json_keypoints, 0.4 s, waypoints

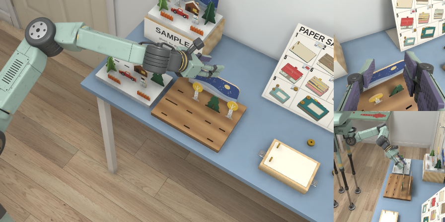R 787 -469 232, 71 -44 -55, -52 -86 1, 47. Base. Camera -33 -696 1201, 51 23 -83, 48 -88 5
{"arm": {"points": [701.2, -416.3, 297.6, 803.9, -440.0, 231.3, 769.2, -497.3, 231.8]}, "base": [0.0, 0.0, 0.000]}

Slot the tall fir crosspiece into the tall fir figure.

{"arm": {"points": [685.4, -494.2, 192.9, 788.1, -473.0, 125.6, 780.1, -539.5, 125.8]}, "base": [-0.1, 0.0, 0.000]}
